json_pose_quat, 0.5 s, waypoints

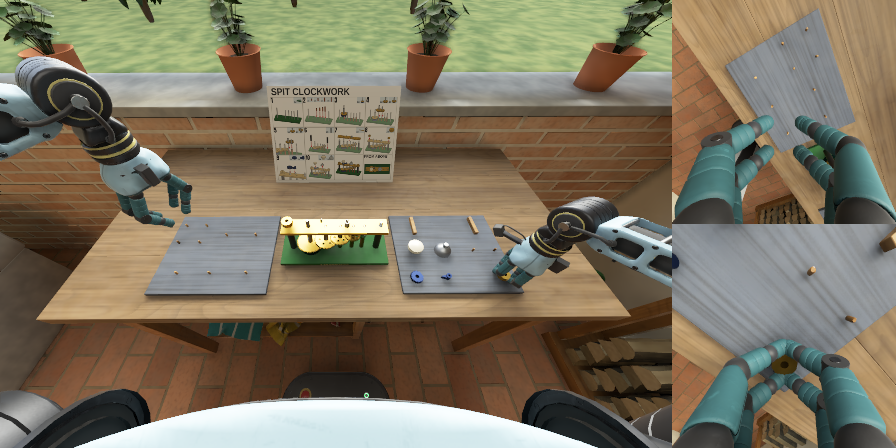R 374 -426 27, 0 0 -100, 71 -70 0, 0, tips 19 -1 130, 19 4 130, -19 4 130, -19 -3 130. L 425 333 211, 0 0 -100, 89 -46 0, 21, tips 19 19 131, 19 -18 131, -19 -19 131, -19 18 131. Base. Head 0 52. Camera 128 0 550, 61 0 -79, 0 -100 0
{"right": {"position": [0.374, -0.426, 0.027], "rotation": [0.000, -0.923, -0.385, 0.000], "gripper": 0.000, "thumb": [0.019, -0.001, 0.130], "index": [0.019, 0.004, 0.130], "middle": [-0.019, 0.004, 0.130], "ring": [-0.019, -0.003, 0.130]}, "left": {"position": [0.425, 0.333, 0.211], "rotation": [0.001, -0.855, -0.519, 0.001], "gripper": 0.021, "thumb": [0.019, 0.019, 0.131], "index": [0.019, -0.018, 0.131], "middle": [-0.019, -0.019, 0.131], "ring": [-0.019, 0.018, 0.131]}, "base": [0.000, 0.000, 0.000], "head": [0.001, 0.907]}

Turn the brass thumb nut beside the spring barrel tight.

{"right": {"position": [0.379, -0.411, 0.057], "rotation": [0.001, -0.905, -0.426, 0.000], "thumb": [0.019, 0.003, 0.128], "index": [0.019, -0.004, 0.126], "middle": [-0.019, -0.002, 0.127], "ring": [-0.019, 0.005, 0.126]}, "left": {"position": [0.429, 0.315, 0.207], "rotation": [-0.001, -0.799, -0.602, -0.001], "gripper": 0.022, "index": [0.019, -0.019, 0.131], "ring": [-0.019, 0.019, 0.131]}}
